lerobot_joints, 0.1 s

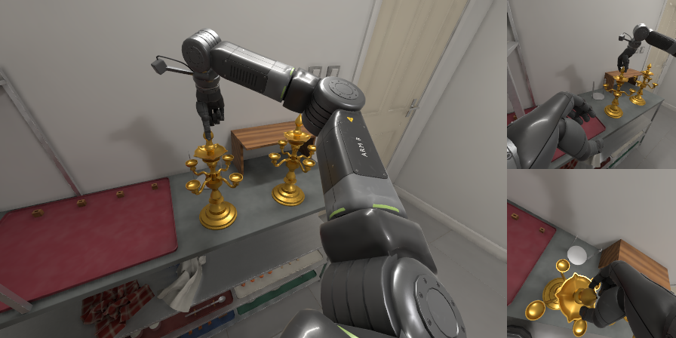R joints 124 49 -103 76 89 -96 58, 525 -363 353, -22 15 -96, 79 -56 -27, 21, tips 15 22 125, 15 71 126, 7 43 74, -10 40 65, -22 39 57. L joints 82 56 -55 101 122 -62 17, 438 124 365, -30 -63 -71, -78 59 -20, 40, tips 15 -20 124, 21 -74 125, 4 -74 125, -12 -75 122, -27 -77 109. Torso joints 325. Base. Head -47 33. Camera 63 -65 585, 56 -61 -56, -73 -68 2
{"right_j1.pos": 124.2, "right_j2.pos": 49.3, "right_j3.pos": -103.3, "right_j4.pos": 75.8, "right_j5.pos": 88.7, "right_j6.pos": -96.1, "right_j7.pos": 58.0, "right_grip.pos": 21, "right_thumb_x.pos": 14.7, "right_thumb_y.pos": 21.6, "right_thumb_z.pos": 124.8, "right_index_x.pos": 15.4, "right_index_y.pos": 71.2, "right_index_z.pos": 125.6, "right_middle_x.pos": 6.7, "right_middle_y.pos": 43.2, "right_middle_z.pos": 73.6, "right_ring_x.pos": -9.5, "right_ring_y.pos": 40.4, "right_ring_z.pos": 64.6, "right_little_x.pos": -21.9, "right_little_y.pos": 39.3, "right_little_z.pos": 56.8, "left_j1.pos": 81.9, "left_j2.pos": 56.0, "left_j3.pos": -55.2, "left_j4.pos": 100.7, "left_j5.pos": 121.9, "left_j6.pos": -62.5, "left_j7.pos": 17.0, "left_grip.pos": 41, "left_thumb_x.pos": 15.2, "left_thumb_y.pos": -19.7, "left_thumb_z.pos": 124.0, "left_index_x.pos": 21.0, "left_index_y.pos": -74.3, "left_index_z.pos": 125.1, "left_middle_x.pos": 4.1, "left_middle_y.pos": -74.2, "left_middle_z.pos": 125.0, "left_ring_x.pos": -12.4, "left_ring_y.pos": -74.9, "left_ring_z.pos": 121.6, "left_little_x.pos": -27.5, "left_little_y.pos": -76.7, "left_little_z.pos": 108.9, "t1.pos": 324.5, "forward.pos": 0.0, "left.pos": 0.0, "turn_left.pos": 0.0, "pan.pos": -46.9, "tilt.pos": 33.1}

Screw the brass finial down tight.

{"right_j1.pos": 121.6, "right_j2.pos": 51.7, "right_j3.pos": -98.9, "right_j4.pos": 74.3, "right_j5.pos": 93.5, "right_j6.pos": -90.5, "right_j7.pos": 29.0, "right_grip.pos": 22, "right_thumb_x.pos": 14.6, "right_thumb_y.pos": 22.1, "right_thumb_z.pos": 124.8, "right_index_x.pos": 14.4, "right_index_y.pos": 72.2, "right_index_z.pos": 125.6, "right_middle_x.pos": 6.6, "right_middle_y.pos": 43.3, "right_middle_z.pos": 73.4, "right_ring_x.pos": -9.5, "right_ring_y.pos": 40.4, "right_ring_z.pos": 65.5, "right_little_x.pos": -20.8, "right_little_y.pos": 39.3, "right_little_z.pos": 58.5, "left_j1.pos": 81.9, "left_j2.pos": 55.9, "left_j3.pos": -55.2, "left_j4.pos": 100.6, "left_j5.pos": 121.9, "left_j6.pos": -62.5, "left_j7.pos": 16.9, "left_grip.pos": 41, "left_thumb_x.pos": 15.3, "left_thumb_y.pos": -19.5, "left_thumb_z.pos": 124.1, "left_index_x.pos": 21.0, "left_index_y.pos": -74.4, "left_index_z.pos": 125.1, "left_middle_x.pos": 4.1, "left_middle_y.pos": -74.3, "left_middle_z.pos": 125.1, "left_ring_x.pos": -12.4, "left_ring_y.pos": -74.6, "left_ring_z.pos": 121.6, "left_little_x.pos": -27.4, "left_little_y.pos": -77.3, "left_little_z.pos": 108.9, "t1.pos": 324.6, "forward.pos": 0.0, "left.pos": 0.0, "turn_left.pos": 0.0, "pan.pos": -46.9, "tilt.pos": 33.1}
